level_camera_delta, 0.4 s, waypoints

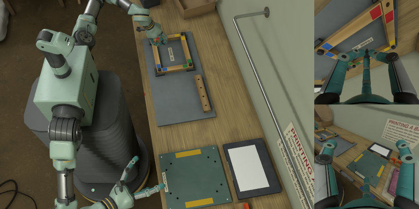R -101 1061 321, 74 25 62, 52 38 -77, 142, tips 0 -82 147, 71 41 147, -71 41 147. L -51 1244 1145, 37 92 11, -17 -5 98, 10, tips 0 14 146, 11 -6 146, -11 -7 146. Base. Camera 1347, -5 86 51, 100 6 0

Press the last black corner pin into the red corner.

R500500500 L450515585489500541509t500477486i470517476m531518475 B500500500
